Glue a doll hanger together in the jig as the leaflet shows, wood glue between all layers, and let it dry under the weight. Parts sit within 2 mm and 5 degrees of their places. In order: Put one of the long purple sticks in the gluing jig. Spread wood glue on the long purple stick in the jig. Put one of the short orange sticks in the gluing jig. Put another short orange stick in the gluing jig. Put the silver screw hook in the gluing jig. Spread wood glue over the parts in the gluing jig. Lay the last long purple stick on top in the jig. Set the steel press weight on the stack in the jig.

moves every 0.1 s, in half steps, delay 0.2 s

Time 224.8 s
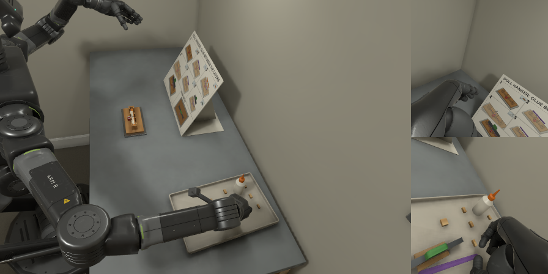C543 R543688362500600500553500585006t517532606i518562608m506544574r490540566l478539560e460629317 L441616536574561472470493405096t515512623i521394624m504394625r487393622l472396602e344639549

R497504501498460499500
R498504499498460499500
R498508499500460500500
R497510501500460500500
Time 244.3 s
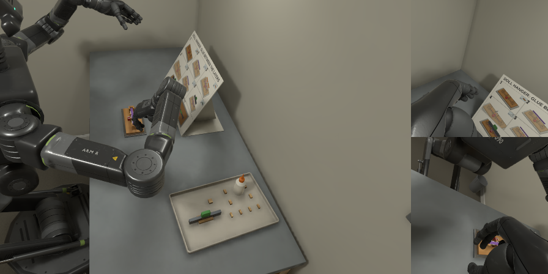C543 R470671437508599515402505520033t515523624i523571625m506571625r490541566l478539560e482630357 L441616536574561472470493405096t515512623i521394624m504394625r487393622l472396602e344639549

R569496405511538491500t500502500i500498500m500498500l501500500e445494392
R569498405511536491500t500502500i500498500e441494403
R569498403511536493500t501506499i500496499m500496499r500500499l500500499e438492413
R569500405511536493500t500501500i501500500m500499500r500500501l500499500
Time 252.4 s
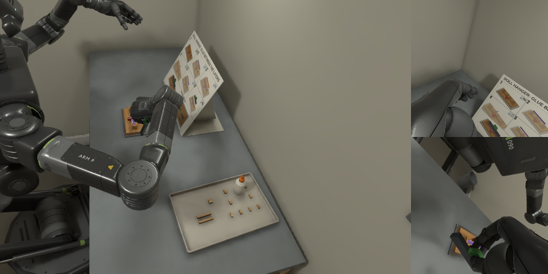C543 R463669450502587549400500504004t516536624i524556625m505555625r490543556l478542551e480632349 L441616536574561472470493405096t515512623i521394624m504394625r487393622l472396602e344639549

R433522590501464498500e507516628
R444528576501470498500e498520611
R457532554500478500500e493520580
R476526530502488501500e494516544
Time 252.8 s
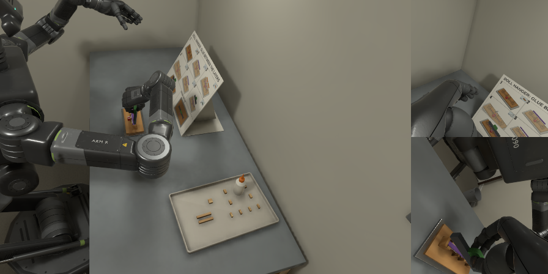C543 R450674468489587548402500478004t516536624i524556625m505555625r490543556l478542551e484635375 L441616536574561472470493405096t515512623i521394624m504394625r487393622l472396602e344639549

R491514510e496508518
hold
hold
hold
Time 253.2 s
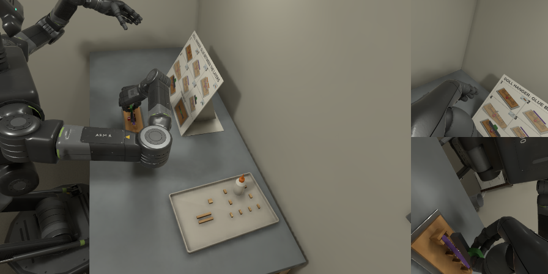C543 R445679474485587547404500471004t516536624i524556625m505555625r490543556l478542551e483638386 L441617536574561472470493405096t515512623i521394624m504394625r487393622l472396602e344639549

Rt501517494
hold
hold
R502498494
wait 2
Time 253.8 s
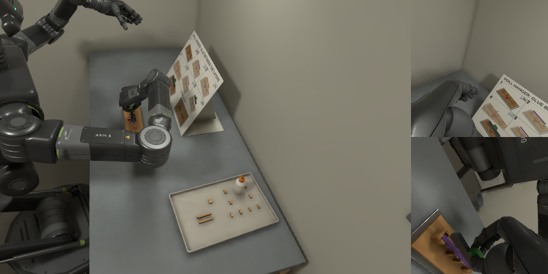C543 R445678474485587548404500471004t515536624i524556625m505555625r490543556l478542551e483638386 L441616536574561472470493405096t515512623i521394624m504394625r487393622l472396602e344639549

R499496497
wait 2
R501500496500494500500
R501504496500490500500
R501508496500488500500
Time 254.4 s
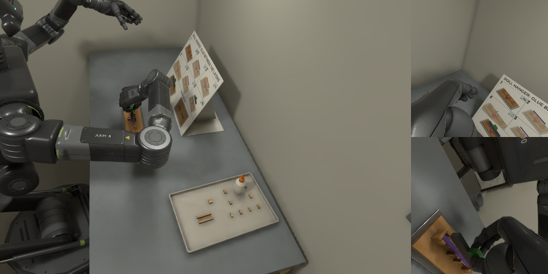C543 R446679474485587548404500471004t515536624i524556625m505555625r490543556l478542551e483638385 L441616536574561472470493405096t515512623i521394624m504394625r487393622l472396602e344639549

R501506498503490499500t500517494m500490495
R501506498
R499506497
R499506497
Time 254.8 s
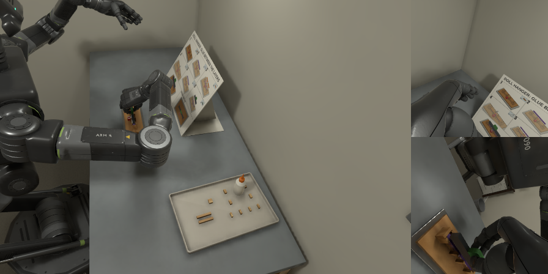C543 R446680474482586547407500464004t515536624i524556625m505555625r490543556l478542551e482639387 L441616536574561472470493405096t515512623i521394624m504394625r487393622l472396602e344639549

R499504497t500514496i499493498m500492496
R499502497t500505498i500497499m500497498
Rt500499500i500501500m500501500
hold
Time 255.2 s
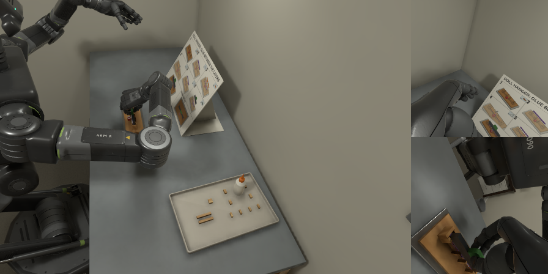C543 R446682474482586547407500464005t515536625i524556626m506555625r490543556l478542551e482640387 L441616536574561472470493405096t515512623i521394624m504394625r487393622l472396602e344639549

Rt500499500i500502500m500502500
Rt500498500i500503500m500502500
Rt500495500i500505500m500506500r500499501l500500501
Rt500493500i500509500m500510500r500498503l500499504
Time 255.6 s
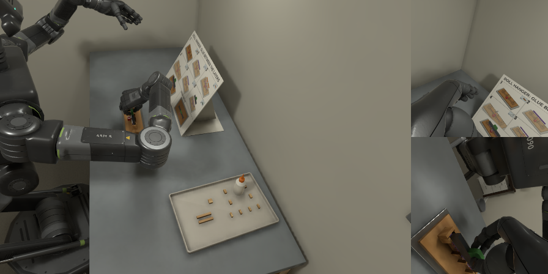C543 R446682474482586547407500464009t515533625i524558626m506557625r490543556l478542551e482640387 L441616536574561472470493405096t515512623i521394624m504394625r487393622l472396602e344639549

Ri500507500r500497505l500499503
Rr500498506l501498505
Rt500499500m501501500r500500504l501500503
Rr500500504l500501503
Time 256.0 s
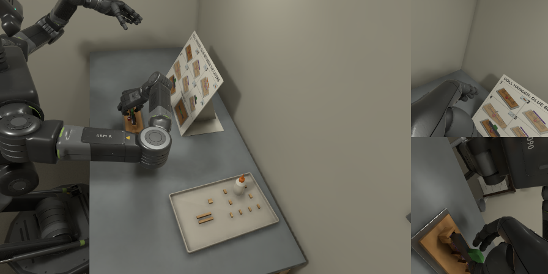C543 R446682474482586547407500464025t515527625i524566625m506566625r490540560l478540554e482640387 L441616536574561472470493405096t515512623i521394624m504394625r487393622l472396602e344639549

Rr500500502l500500502
R501494498r500500502
R501488496r500500502
R501486498l501500501
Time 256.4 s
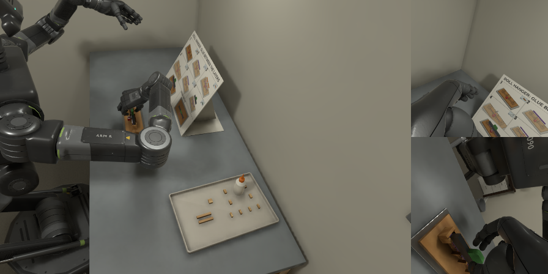C543 R446682474482586547407500464026t515526625i524567626m506567625r490540564l478540558e482640387 L441616536574561472470493405096t515512623i521394624m504394625r487393622l472396602e344639549

R499486497l501500501
R499486497
R499484497l500499501
R501484498
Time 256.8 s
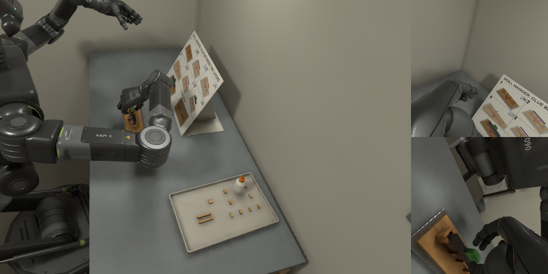C543 R446680473482586547407500464026t515526625i524567626m507567625r490540566l479540559e482639387 L441616536574561472470493405096t515512623i521394624m504394625r487393622l472396602e344639549

R499486497
R499486497
R499486497
R501484498
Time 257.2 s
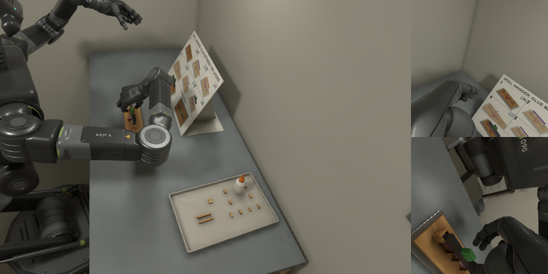C543 R446677473482586547407500464026t515526625i524567626m507567625r490540566l479539560e483638387 L441616536574561472470493405096t515512623i521394624m504394625r487393622l472396602e344639549

R499486497
R499486497e501488503
R499486497
R501484498
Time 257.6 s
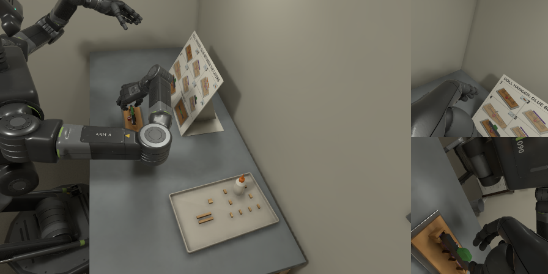C543 R446675474482586547407501464026t515526625i524567626m507567625r490540566l479539560e483637387 L441616536574561472470493405096t515512623i521394624m504394625r487393622l472396602e344639549

R499486496
hold
hold
hold
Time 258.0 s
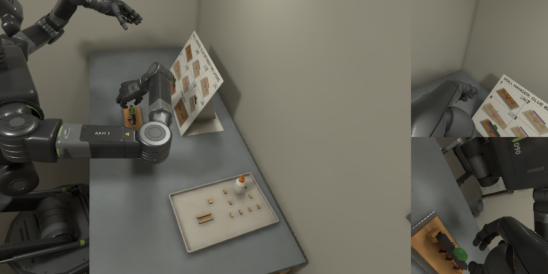C543 R446672473482586547407500464026t515526625i524567626m507567625r490540566l479539560e483635387 L441616536574561472470493405096t515512623i521394624m504394625r487393622l472396602e344639549

R494480486
R486462470
R477440448503500499500
R470432429505500497500e507468439
R465434413512500495500e504468415
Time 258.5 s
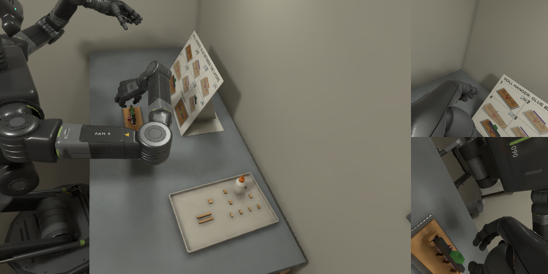C543 R445669471482586547407501464026t515526625i524567626m507567625r490540566l479539560e483634385 L441616536574561472470493405096t515512623i521394624m504394625r487393622l472396602e344639549

R459444405520500492500e499476399
R457452400524500491500e490486388
R458456402524498491500e483488391
R465464419520498492500e481490410
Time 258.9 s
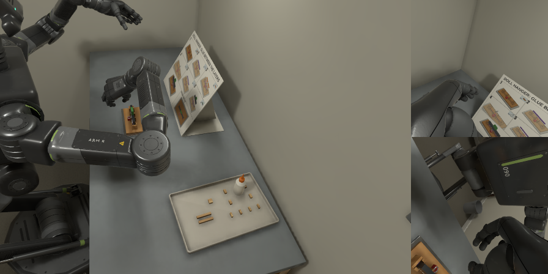C543 R438657456486583554407507464026t515526625i524567626m507567625r490540566l479539560e484628369 L441616536574561472470493405096t515512623i521394624m504394625r487393622l472396602e344639549

R475474441514498494500e482492433
R487484468
hold
R496500499500500500500
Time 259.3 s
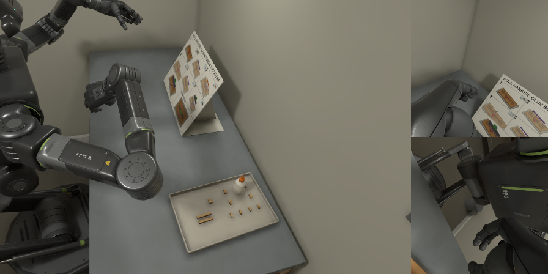C543 R432650441490576564408517466026t515526625i524567626m507567625r490540566l479539560e480626350 L441616536574561472470493405096t515512623i521394624m504394625r487393622l472396602e344639549

hold
hold
hold
hold
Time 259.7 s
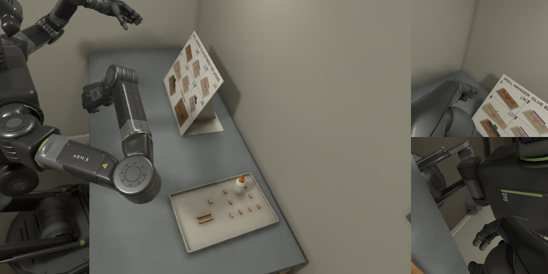C543 R431649439491575566408519466026t515526625i524567626m507567625r490540566l479539560e480626349 L441617536574561472470493405096t515512623i521394624m504394625r487393622l472396602e344639549

hold
hold
hold
hold
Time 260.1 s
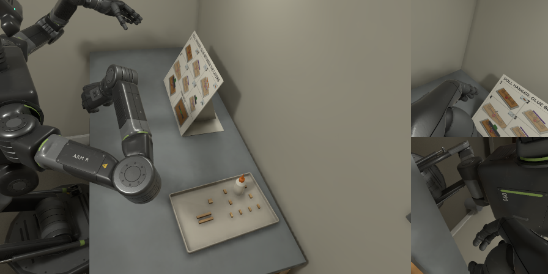C543 R431649439491575566408519466026t515526625i524567626m507567625r490540566l479539560e480626349 L441616536574561472470493405096t515512623i521394624m504394625r487393622l472396602e344639549

hold
hold
hold
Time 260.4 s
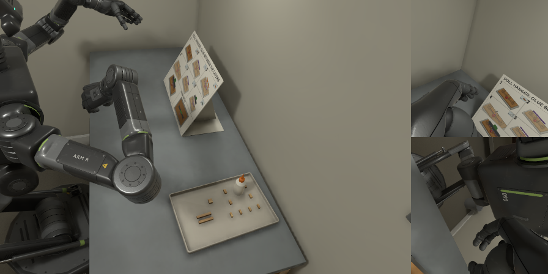C543 R431649439491575566408519466026t515526625i524567626m507567625r490540566l479539560e480626349 L441616536574561472470493405096t515512623i521394624m504394625r487393622l472396602e344639549

hold
hold
hold
hold
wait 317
done
